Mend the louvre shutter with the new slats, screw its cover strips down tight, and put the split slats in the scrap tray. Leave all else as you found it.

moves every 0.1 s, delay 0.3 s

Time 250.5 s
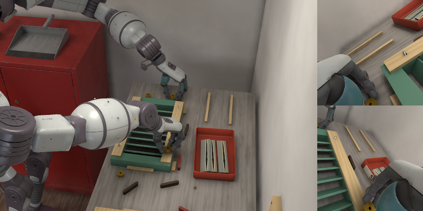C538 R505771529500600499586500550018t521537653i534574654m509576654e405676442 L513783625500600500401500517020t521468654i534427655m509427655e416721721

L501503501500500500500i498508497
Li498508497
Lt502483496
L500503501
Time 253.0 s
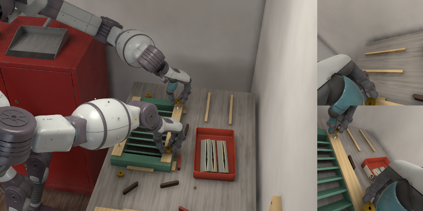C538 R505771529500600499586500550017t522537653i534574654m509575654e405676442 L517767597500600500414500449017t521465654i534428655m509426654e437736682

L501504492
L500504491
Rt501511497m500495498 L500504493
L500503496
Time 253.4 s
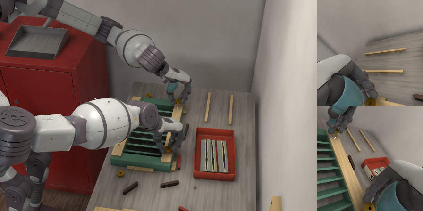C538 R506771529500600499586500550017t522537653i534574654m509575654e405676442 L518768597501600500414501450018t521465654i534428655m509426654e437736681

L500503498
L500503500
L500504500
L500505500t502486497i499508497m499506498
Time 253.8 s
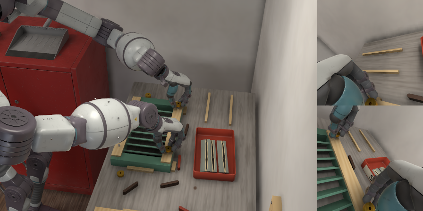C538 R505771529500600499586500550017t522537653i534574654m509575654e405676442 L518769594501600500414501449018t521465654i534428655m509426654e438737679

L500506500t503485497
Lt503483496i499509497m499507497
Li498508497
hold
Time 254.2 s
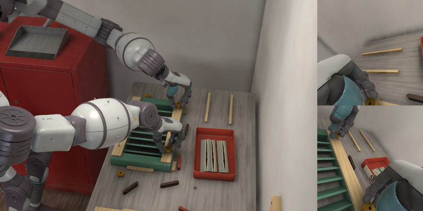C538 R505771529500600499586500550017t522537653i534574654m509575654e405676442 L518769594501600500414501450017t520465654i534429655m509426654e437737679

hold
L499502500
L499499500
L499499499
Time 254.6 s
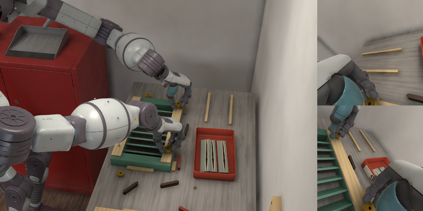C538 R505771529500600499586500550017t522537653i534574654m509575654e405676442 L518770594501600500414501450017t520465654i534429655m509427654e437737679

L499499498
Rt500511497 L499500498t502487497i499506498m500504499
L500501499
L500503500
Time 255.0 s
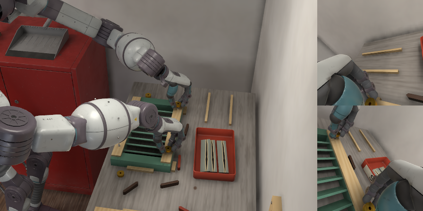C538 R506771529500600499586500550017t522537653i534574654m509575654e405676442 L518769594501600500414501450017t521465654i534428655m509427654e438737679

L500504501m500505498
L500504500
L500503500
hold
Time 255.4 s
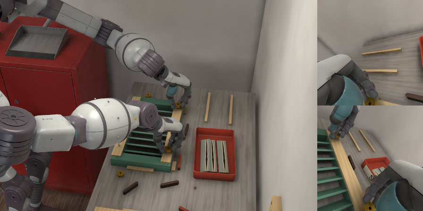C538 R505771529500600499586500550017t521537653i534574654m509576654e405676442 L517770594501600500414501450018t521465654i534428655m509426655e437738678

hold
Li499507498m500506498
hold
hold
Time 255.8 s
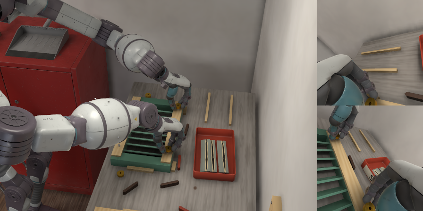C538 R505771529500600499586500550017t521537653i534574654m509576654e405676442 L517771594501600500414501450018t521465654i534428655m510426655e437738678

hold
R500502500 L500502500t502486496i498508497m499506497
R500504500 L500504500500501500500t503485496m499507497
R500504500500506500500 L500504500500507500500t502488497i498507498m499505498e500495509
R500502500501513500500 L500503500500514500500t503486497m500506498
R500502500500522500500t501513497i498495499m500494498 L500503500500523500500t502485496i498508497
R500501500500529500500t503514497i498494499m500493498e501516503 L500503500500529500500t502483496i498509497m500507497
R501501500500533500500t503515496i498493498 L500503500500532501500
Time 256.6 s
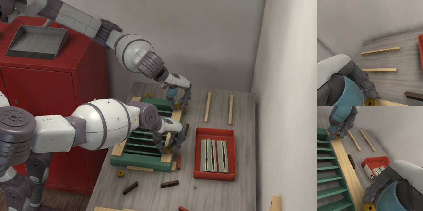C538 R505772529500600499589500546017t520537653i534573654m509576654e404678442 L517771594501600501411502455017t521465654i534428655m509427654e437736682

R501501500500533500500m500492497 L500503501499532501500e493482532
R501501500499527500500 L500502501499527500500
R500501500499520500500 L500502501499520500500
R500501500499511500500 L500503501499512500500
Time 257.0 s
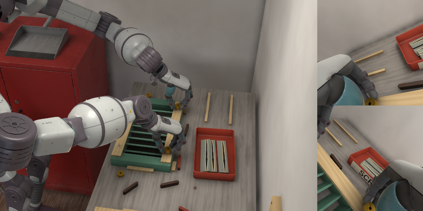C538 R505772529500600501600500508017t520538653i533573655m509576654e405685444 L517771594501600501400501493017t522465654i534428655m509427654e435730693

R500501500499505500500
hold
hold
Rt503511497i499495498m499494498 Lt500487497i499507497m500504498
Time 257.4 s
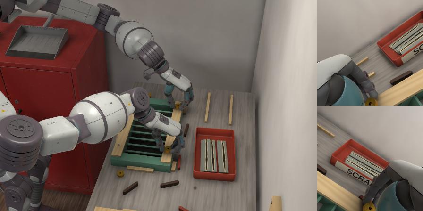C538 R505772529500600500599500484017t520537653i533573655m510576654e407688447 L517771594501600500402501517017t523465654i534428655m509427654e433727698

Rt501504499i500498499m500498499 Lt500496499i500502499m500501499
Rt500499500i500501500m500501500 Lt500501500i500499500m500499500
hold
Rt500499500i500501500m500501500 Lt500501500i499499500m500499500
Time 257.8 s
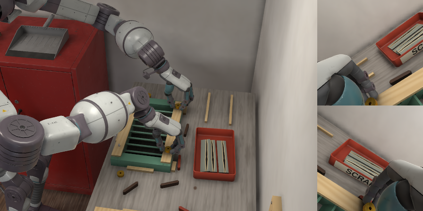C538 R505772529500600500599500483017t520537653i533573655m509576654e407688447 L517771594501600500402501517017t523465654i534428655m509427654e433727699

Rt500499500i500501500m500501500 Lt500501500m500499500
Rt500497500i500503500m500503500 Lt500503500i500497500m500497500
Rt501493500i499509500m500508500 Lt500506499i500492499m500491500
Rt501491500i500513500m500511500 Lt499508499i500485499m500489500
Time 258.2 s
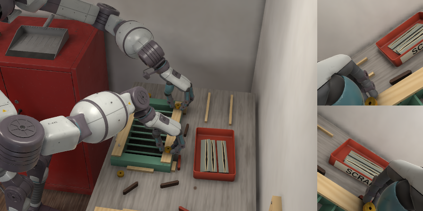C538 R505772529500600500599500483021t520535653i534575655m510578654e407688447 L517772594501600500402501517021t523467654i534426655m509426654e433727699

Ri500511500 Lt499507500m500488501
Rt501497500 Lt499503500i500492500
hold
R502501501 L502500500t500498500
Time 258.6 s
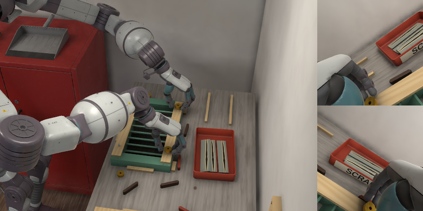C538 R505772529500600500599500483038t521528653i533585655m510587654e407688447 L517772594501600500402501517038t522473653i534415654m509416654e433727699

R512502503 L512502503
R523503505e514500513 L523503507
R525503505e515499514 L524503507
R520502504e511499510 L520501504t500495500
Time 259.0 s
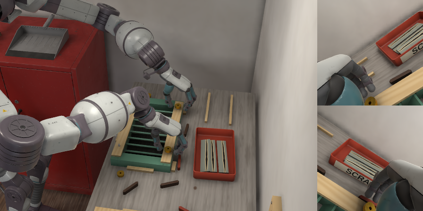C538 R506772529500600500599500483042t521526653i533589655m510589654e408688448 L518772594501600500402501517044t522475653i534410654m509411655e434727698

R516501498t500508499e506500506 L517501499t501489499
R514501492t499509499e502499502 L515501494t502486499
R512501486t498510499 L512501489t502480498
R508502483t495510499 L508502485t505477498
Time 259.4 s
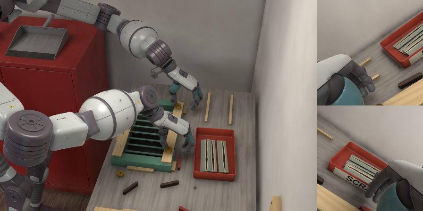C538 R514772531499600500599501483049t523520654i533589655m510589654e413688453 L525772596501600500402501518055t520485654i534410654m509411655e436726696

R501502482t492507499 L500502483t508483498
R494501483t490504499 L494502485t508491499
R488501487t490498500 L488501489t506499500
R485501494t492492501 L486499495t501506501e499500502
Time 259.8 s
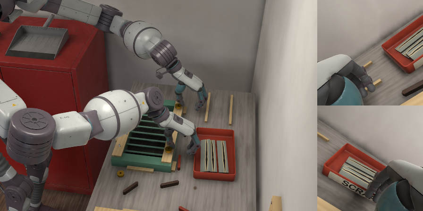C538 R518772528500600500599500483038t528531653i533589655m510589654e413687452 L530772593501600500402501518037t518467652i534410654m509411655e438727692

R484500501t495490502 L486500501t500509502
R486500507t499489502 L488500506t498511502
R490500511t502489501e500499500 L490502511t497513502
R494501513t504490501e504499504 L494502515t494515502
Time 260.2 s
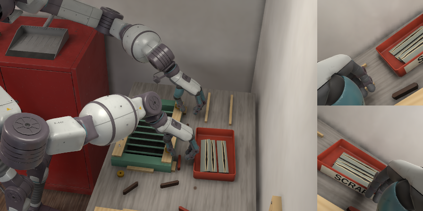C538 R514773523500600500599500483033t516535652i533589655m510589654e409687448 L525772589501600500402501517032t525462651i534410654m509411655e438728692

R499501515t507491501 L501501517t491515502
R504501515t509495501 L506502517t487515502
R510500512t510500501 L511503516t485511501
R514500508t510505500 L515503512t484500499
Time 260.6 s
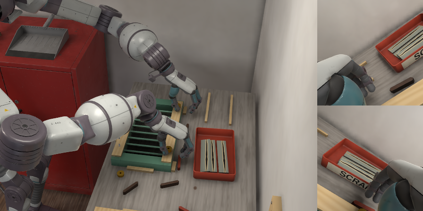C538 R510773526500600500599500483045t513524653i533589655m510589654e409687449 L522772591502600500401502517038t533468653i534410654m509411655e435727696

R516500501t508509500 L518502504t486490498
R515501494t504512499 L516501495t492486498
R511501488t501514499 L511501489t496484499
R507501484t497513499 L508501486t501479499
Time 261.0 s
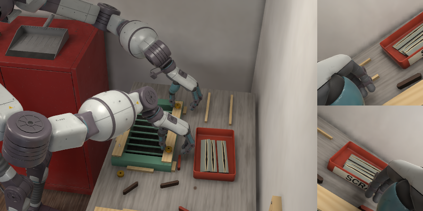C538 R514773531500600500599500484053t524516654i533589655m510589654e413688453 L525772597501600500401501517057t518488654i534410654m509411655e435726697

R501501483t494511499e494496492 L502502486t506483499
R495501484t491505499e491495489 L496502487t510487500
R489501488t489499500 L489502489t511493500
R485501492t489494501 L485501492t511499501
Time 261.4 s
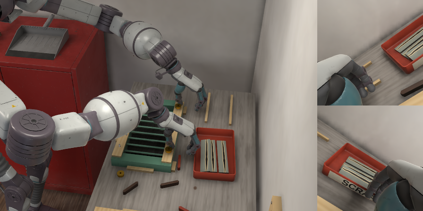C538 R518772528500600500599500483039t531530653i533589655m510589654e413687452 L529772593501600500402501517045t509475652i534410654m509411655e438727692

R484501499t491490501 L484501499t509504502
R485501505t494487502 L485501505t507510503
R489501511t499485502 L490501511t503514503
R494501514t503487502 L494502514t499518503e495495513
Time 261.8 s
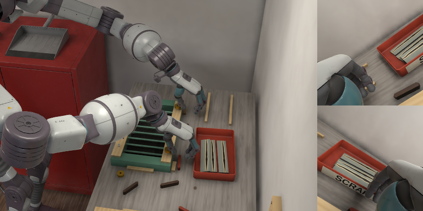C538 R514772523500600500598500483030t520539651i533589655m510589654e409687448 L526772589501600500402501518028t520459651i534410654m509411655e437728692

R500500516t505490502 L500502516t495517502
R505501515t508494501 L506502516t491517502
R510500511t509499501e510499509 L510502515t485515501
R513500507t510505500e509498509 L514503513t480511500
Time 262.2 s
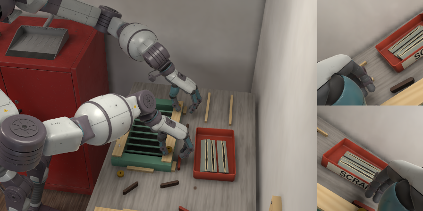C538 R510773526500600500599500483045t513524653i533589655m510589654e409688449 L522772591502600500402502517035t534465652i534410654m509411655e436727696

R515499501t508510500e507498506 L517503508t480501499
R516500496t506515500e504498504 L518502500t484489499
R513502489t502516499 L513502491t490484499
R508501484t499516499 L508500486t495480499
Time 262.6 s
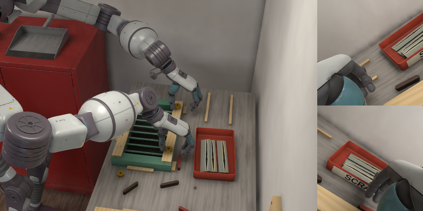C538 R513773530500600500599500484056t522513654i533589655m510589654e413688452 L525772595501600500401501517062t527493654i534410654m509411655e436726696

R500502483t495512498 L501501485t501479499
R494501484t492506499 L495501486t508483499
R489501489t491500499 L489502489t510489500
R486501494t492495500 L486502493t510497501
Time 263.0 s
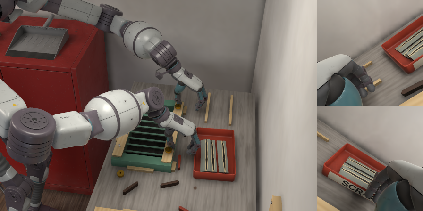C538 R518772528500600500599500483038t530531653i533589655m510589654e413687452 L529772593501600500402501517049t508479652i534410654m509411655e438727693

R485501500t494491501 L485502499t510504502
R486501505t496487502 L486502504t509509503
R488501511t499484503e500499500 L488502510t507515504
R492501514t502483503 L492502514t503519504
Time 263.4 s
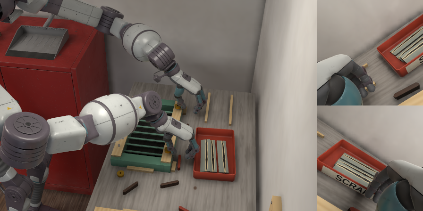C538 R514772523500600500599500483029t520540650i533589655m510589654e409687448 L526772589501600500402501518028t517458650i534410654m509411655e438728692

R498500517t506485503 L498503516t498522504
R504500516t509490502 L504503517t492524503
R509500513t511496501 L509504515t489527503
R513499507t510503500 L512504512t486529503
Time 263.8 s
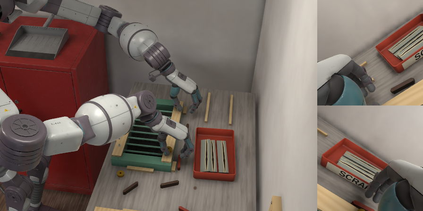C538 R511773526500600500599500483043t512526652i533589655m510589654e409687449 L523772591502600500402502517028t534459651i534410654m509411655e435727695

R515500501t509509500 L513504508t480527503
R515499496t505514500 L511505504t477525502e506496497
R512499491t501518499 L508505500t474522501e506497495
R508499486t497522499 L505505497t471517499
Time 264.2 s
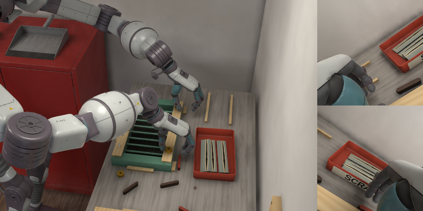C538 R514773530499600500599501483059t523510654i533589655m510589654e413688452 L526771593501600499401501516039t542470652i534410654m509411655e436727695

R504499484t496527498 L500506495t470513499
R500500483t494531497e492495490 L495505495t472510498
R495500484t490533497 L491505498t470506497
R492501486t485532496 L488505501t470504496
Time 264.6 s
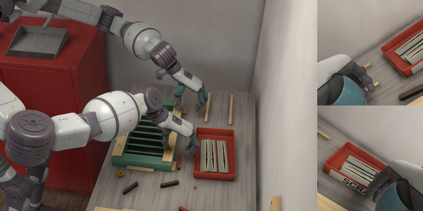C538 R516773528499600500599501483061t534508654i533589655m510589654e412688452 L529771591501600499401501515051t533482654i534410654m509411655e439727691

R491501489t482530495 L487505506t472504496
R491501493t478527495 L487504512t475505496
R494501497t476523495 L492503518
R496500501t474518495 L495503520t478503496
